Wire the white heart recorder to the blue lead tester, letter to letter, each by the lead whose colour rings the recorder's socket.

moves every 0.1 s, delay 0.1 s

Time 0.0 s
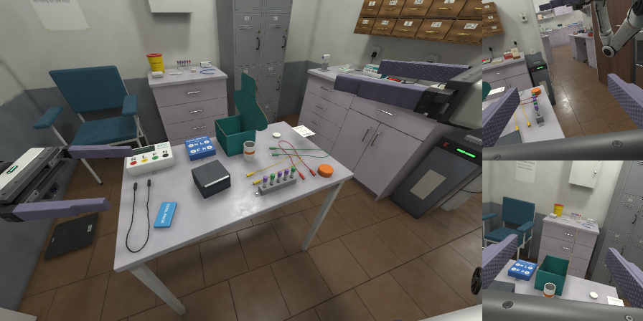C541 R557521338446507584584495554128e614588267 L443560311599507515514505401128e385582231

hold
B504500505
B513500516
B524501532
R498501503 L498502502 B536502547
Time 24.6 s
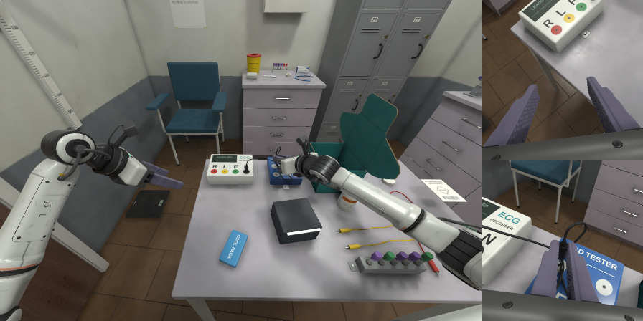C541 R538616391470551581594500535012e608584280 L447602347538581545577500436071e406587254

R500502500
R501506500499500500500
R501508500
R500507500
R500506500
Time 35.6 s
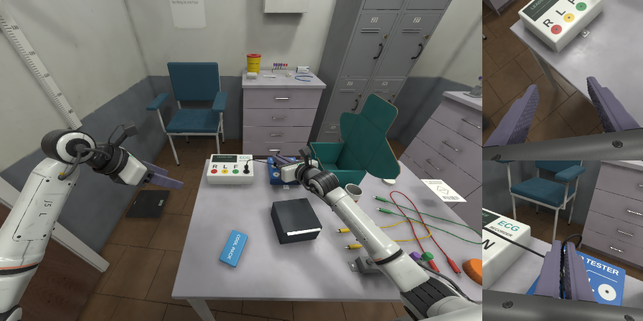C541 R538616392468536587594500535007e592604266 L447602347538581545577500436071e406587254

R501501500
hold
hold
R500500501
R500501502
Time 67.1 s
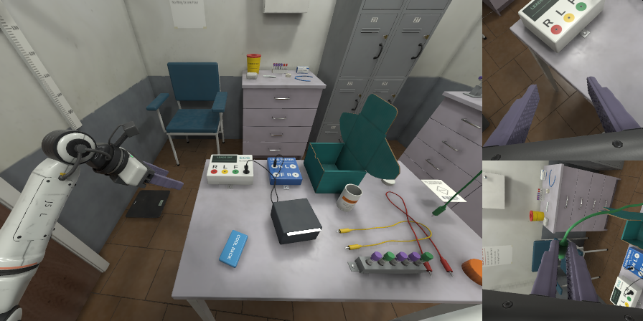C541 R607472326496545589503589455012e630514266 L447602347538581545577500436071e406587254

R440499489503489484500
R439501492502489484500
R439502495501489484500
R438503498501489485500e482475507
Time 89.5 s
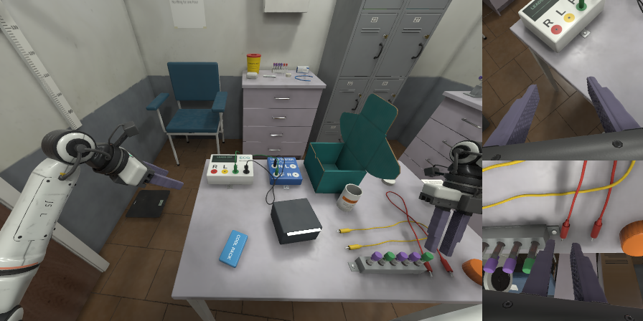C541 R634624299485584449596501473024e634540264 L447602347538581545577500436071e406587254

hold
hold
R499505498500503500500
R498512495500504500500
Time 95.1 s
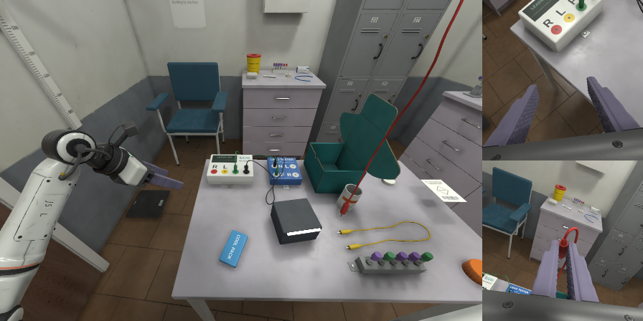C541 R571473331494533594597482513012e624511274 L447602347538581545577500436071e406587254

R440502510498494494500
R440505510498494494500e473473511
R440507511498494494500e472475509
R441508510498493495500e469480513
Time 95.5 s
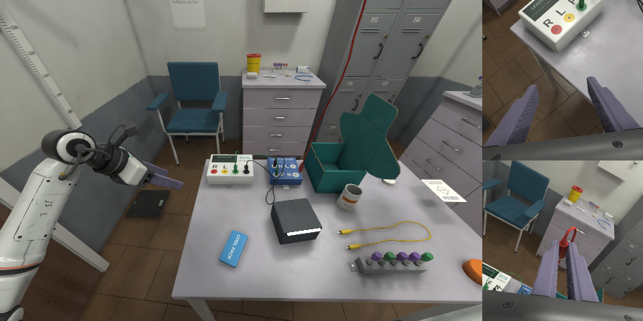C541 R544475336490537592594472522012e611498281 L447602347538581545577500436071e406587254

R442512510497493496500
R446514510497493497500
R451515510498493497500
R458516509498494498500
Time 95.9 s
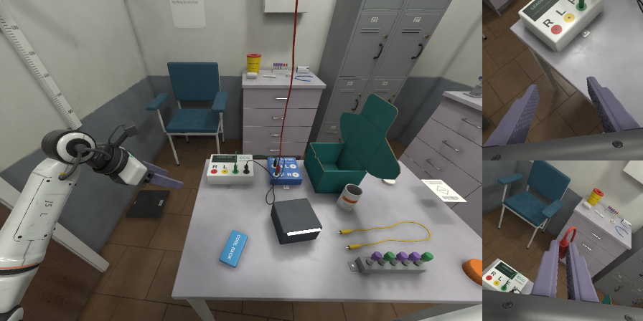C541 R519480341483542589589468532012e597490288 L447602347538581545577500436071e406587254

R464516508498495498500
R471514507499496499500
R477512506499497499500
R484510504499497500500
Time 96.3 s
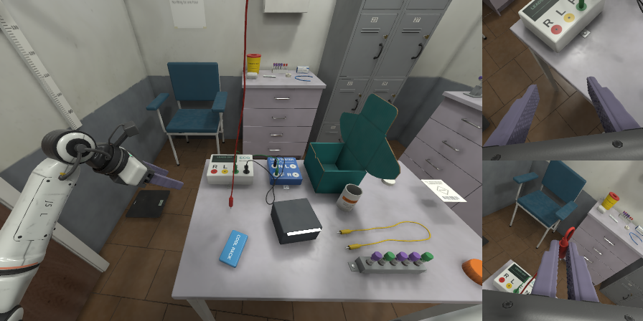C541 R504487344478545587586466539012e587489293 L447602347538581545577500436071e406587254

R490507502
R495503501500499500500
R498501501
R499501501
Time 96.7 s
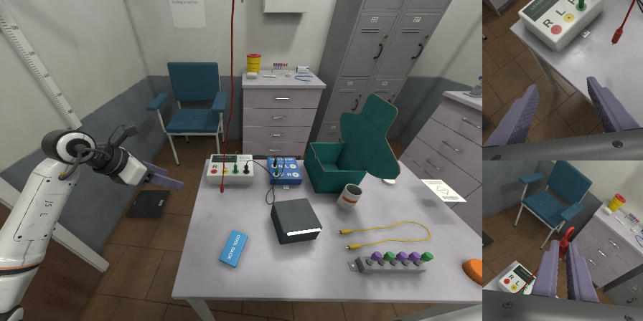C541 R500489345476546586585466541012e584490295 L447602347538581545577500436071e406587254

hold
R499501500
R499501500
hold
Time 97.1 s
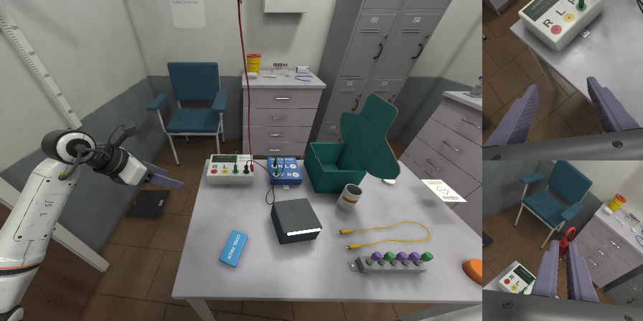C541 R499490345476546586585466541012e583490295 L447602347538581545577500436071e406587254

hold
R500500500
hold
hold
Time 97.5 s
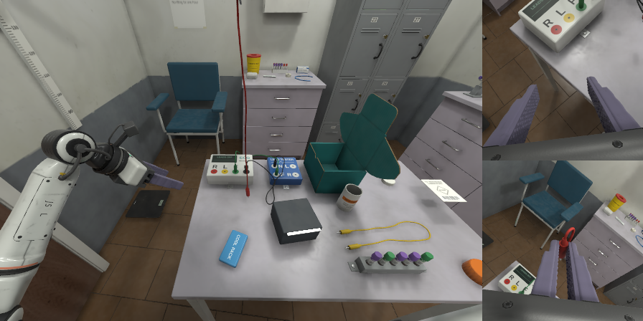C541 R499490345476546586585466541012e583490296 L447602347538581545577500436071e406587254

hold
hold
hold
hold
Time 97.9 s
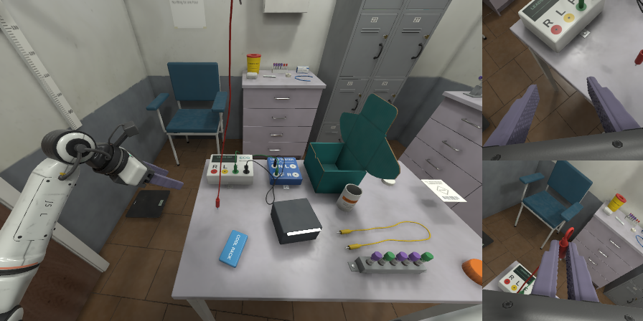C541 R499490345476546586585466541012e583490296 L447602347538581545577500436071e406587254

hold
hold
hold
hold
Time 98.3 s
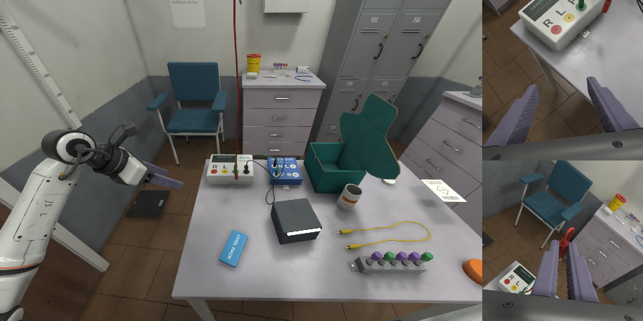C541 R499490345476546586585466541012e583490296 L447602347538581545577500436071e406587254

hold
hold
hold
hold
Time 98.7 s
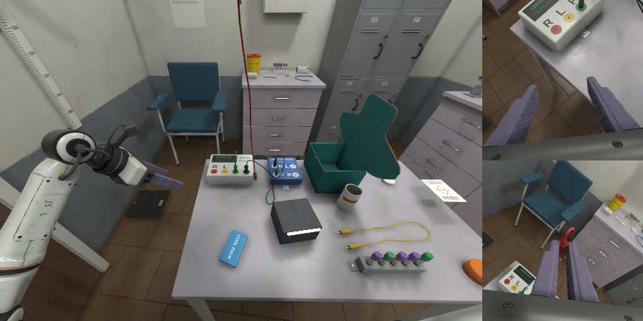C541 R499490345476546586585466541012e583490296 L447602347538581545577500436071e406587254

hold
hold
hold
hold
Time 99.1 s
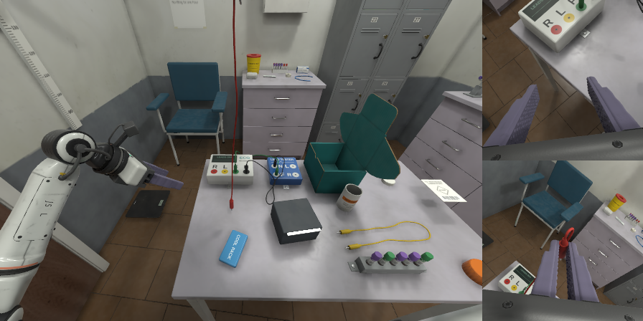C541 R499490345476546586585466541012e583490296 L447602347538581545577500436071e406587254

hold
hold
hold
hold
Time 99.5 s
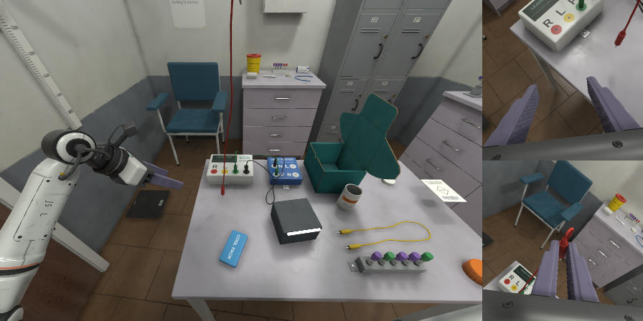C541 R499490345476546586585466541012e583490296 L447602347538581545577500436071e406587254

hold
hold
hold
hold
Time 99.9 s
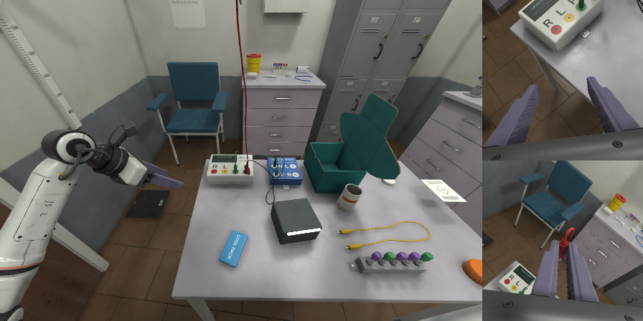C541 R499490345476546586585466541012e583490296 L447602347538581545577500436071e406587254

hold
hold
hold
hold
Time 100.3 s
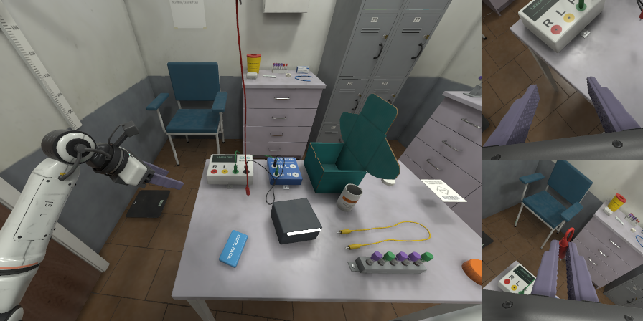C541 R499490345476546586585466541012e583490296 L447602347538581545577500436071e406587254

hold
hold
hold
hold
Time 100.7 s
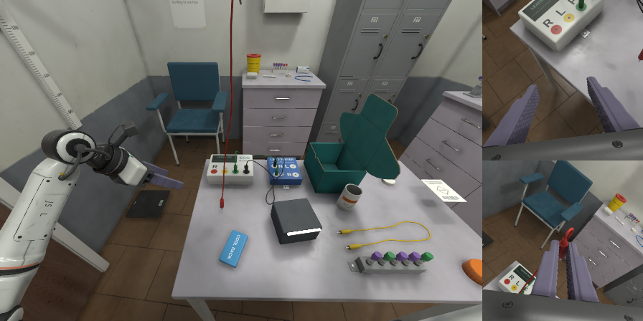C541 R499490345476546586585466541012e583490296 L447602347538581545577500436071e406587254

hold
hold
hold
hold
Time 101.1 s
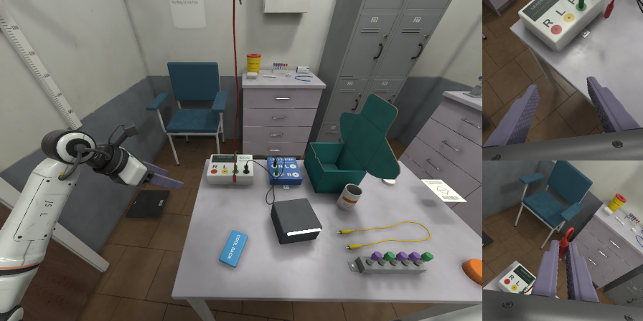C541 R499490345476546586585466541012e583490296 L447602347538581545577500436071e406587254

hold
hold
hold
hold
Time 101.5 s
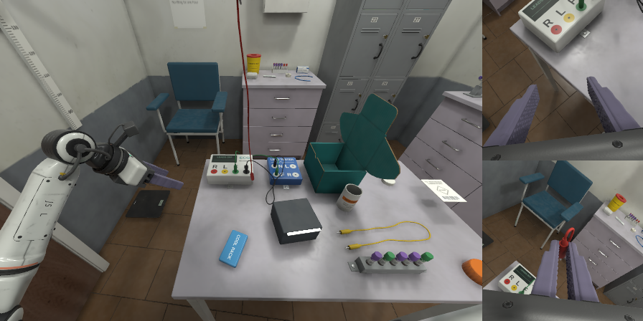C541 R499490345476546586585466541012e583490296 L447602347538581545577500436071e406587254

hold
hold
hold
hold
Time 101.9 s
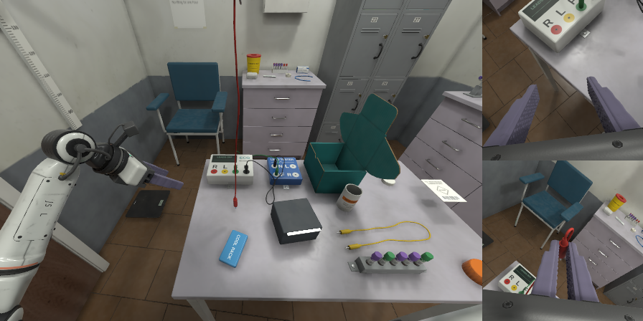C541 R499490345476546586585466541012e583490296 L447602347538581545577500436071e406587254

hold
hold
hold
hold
